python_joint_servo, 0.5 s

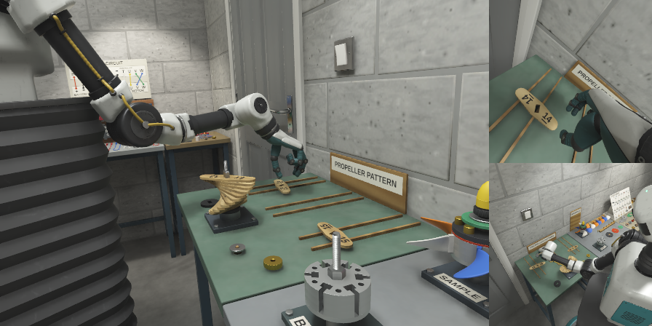R joints 24 2 70 -14 -60 28, 574 -292 70, -1 0 -100, 91 -42 -1, 38, tips 15 22 124, 23 75 125, 6 74 125, -10 40 65, -21 40 59. Torso joints 460. Base. Camera -144 -883 322, 66 71 -22, 72 -69 -7
arm.servo_j([0.415, 0.042, 1.218, -0.245, -1.055, 0.487])
arm.gripper.move(0.038)
arm.move_thumb(0.015, 0.022, 0.124)
arm.move_index(0.023, 0.075, 0.125)
arm.move_middle(0.006, 0.074, 0.125)
arm.move_ring(-0.010, 0.040, 0.065)
arm.move_little(-0.021, 0.040, 0.059)
torso.move(0.460)
base.move(0.000, 0.000, 0.000)

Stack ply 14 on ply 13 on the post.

arm.servo_j([0.528, -0.062, 0.873, -0.543, -0.938, 0.884])
arm.gripper.move(0.042)
arm.move_thumb(0.015, 0.018, 0.124)
arm.move_index(0.023, 0.074, 0.125)
arm.move_middle(0.006, 0.075, 0.125)
arm.move_ring(-0.010, 0.041, 0.067)
arm.move_little(-0.021, 0.039, 0.059)
